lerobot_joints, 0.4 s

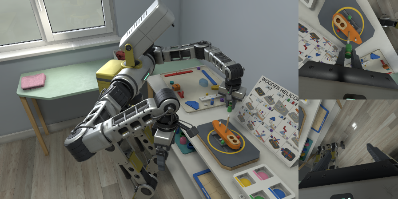R joints 132 82 -103 110 106 -115 31, 331 -399 340, 0 0 -100, 0 -100 0, 110. L joints 101 10 -93 70 91 -100 -50, 518 61 252, 6 20 -98, -95 32 1, 18. Torso joints 393. Base. Camera 476 -904 917, -30 77 -57, 94 34 -4
{"right_j1.pos": 131.7, "right_j2.pos": 82.2, "right_j3.pos": -102.8, "right_j4.pos": 109.8, "right_j5.pos": 105.7, "right_j6.pos": -114.7, "right_j7.pos": 30.5, "right_grip.pos": 100, "left_j1.pos": 100.7, "left_j2.pos": 10.4, "left_j3.pos": -93.4, "left_j4.pos": 69.9, "left_j5.pos": 91.2, "left_j6.pos": -100.5, "left_j7.pos": -50.2, "left_grip.pos": 17, "t1.pos": 393.0, "forward.pos": 0.0, "left.pos": 0.0, "turn_left.pos": 0.0}

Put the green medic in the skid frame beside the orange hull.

{"right_j1.pos": 131.7, "right_j2.pos": 82.1, "right_j3.pos": -102.8, "right_j4.pos": 109.8, "right_j5.pos": 105.8, "right_j6.pos": -114.7, "right_j7.pos": 30.5, "right_grip.pos": 100, "left_j1.pos": 96.4, "left_j2.pos": -0.3, "left_j3.pos": -94.8, "left_j4.pos": 53.0, "left_j5.pos": 87.7, "left_j6.pos": -96.5, "left_j7.pos": -58.6, "left_grip.pos": 0, "t1.pos": 393.0, "forward.pos": 0.0, "left.pos": 0.0, "turn_left.pos": 0.0}
